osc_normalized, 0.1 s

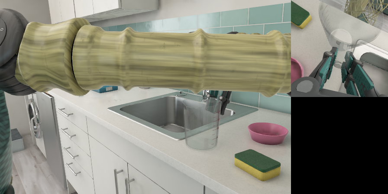R 480 -649 1013, -36 28 -89, 61 79 0, 21. Camera -341 -552 1262, 96 17 -24, 16 -99 -5

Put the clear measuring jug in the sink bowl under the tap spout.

[0.003, -0.001, 0.060, 0.000, 0.000, 0.000, 1.00]
